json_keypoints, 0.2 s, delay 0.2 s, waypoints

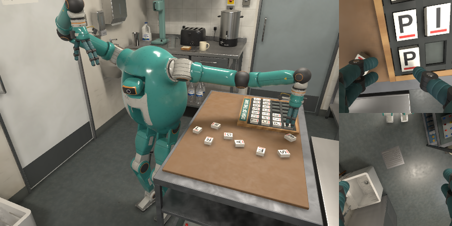R 370 -40 387, 0 0 -100, 0 100 0, 126, tips 0 -75 146, 12 74 147, -12 74 147. L -188 765 75, 2 0 -100, -99 -11 -2, 48, tips 0 33 146, 12 -32 147, -12 -32 147. Base. Camera 979 947 679, -68 -56 -47, -62 78 -2
{"right": {"points": [369.6, -40.5, 507.1, 369.7, -113.3, 386.9, 369.6, 32.8, 387.2], "thumb": [0.0, -74.9, 145.6], "index": [11.5, 73.6, 146.7], "middle": [-11.5, 73.6, 146.7]}, "left": {"points": [-190.1, 764.8, 194.8, -222.0, 761.6, 74.3, -154.4, 769.1, 75.3], "thumb": [0.0, 33.0, 145.9], "index": [11.5, -32.1, 147.0], "middle": [-11.5, -32.1, 147.0]}, "base": [0.0, 0.0, 0.000]}

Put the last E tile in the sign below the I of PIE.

{"right": {"points": [369.4, -39.7, 506.8, 369.5, -112.8, 386.8, 369.4, 33.3, 386.7]}, "left": {"points": [-129.8, 788.2, 180.8, -158.1, 803.7, 60.2, -96.5, 773.5, 61.4], "thumb": [0.0, 34.0, 145.9], "index": [11.5, -32.3, 146.9], "middle": [-11.5, -32.3, 146.9]}, "base": [0.0, -1.0, 0.000]}
